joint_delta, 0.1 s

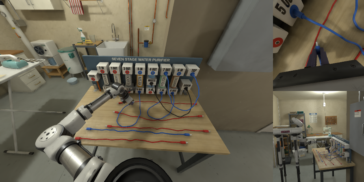R joints -71 81 89 108 -87 -69 12, 762 71 25, 28 -31 -91, -74 -67 0, 13. Torso joints 567. Base. Camera 255 4 588, 76 3 -65, 5 -100 0

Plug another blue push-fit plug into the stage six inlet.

R515534465522472478460487 B500500500
